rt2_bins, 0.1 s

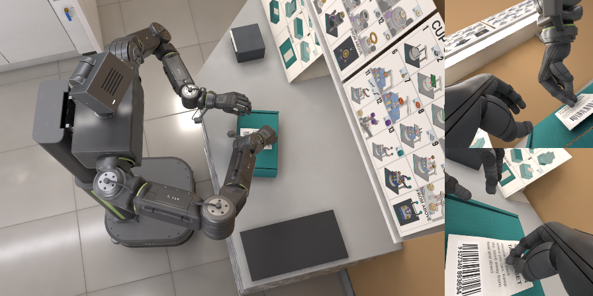R 526 22 83, 7 7 -100, 71 70 10, 0, tips 12 43 99, 21 38 104, 3 37 103, -10 42 102, -23 44 92. L 463 108 123, 78 -20 -60, -59 9 -80, 19, tips 13 -23 104, 18 -56 105, 4 -55 105, -11 -56 102, -23 -57 92. Base. Camera 377 -550 1534, 0 35 -94, 100 -3 -1

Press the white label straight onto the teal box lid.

0 128 128 128 128 128 128 254 128 128 128 129 128 128 128 128 128 128 128 128 128 128 128 134 134 126 126 139 121 194 128 128 128 128 128 128 128 128 128 128 128 128 128 128 128 128 128 128
